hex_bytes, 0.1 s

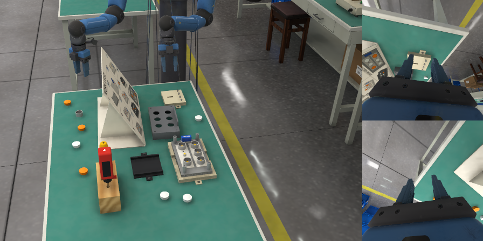R -472 994 1902, 0 100 0, 83 0 -55, 46. L -46 993 1937, 8 91 -42, 98 1 19, 46. Base. Camera 1089, 1 56 83, 100 -1 0

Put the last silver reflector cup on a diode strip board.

80080080080080080081180080080080080080082B86069D805
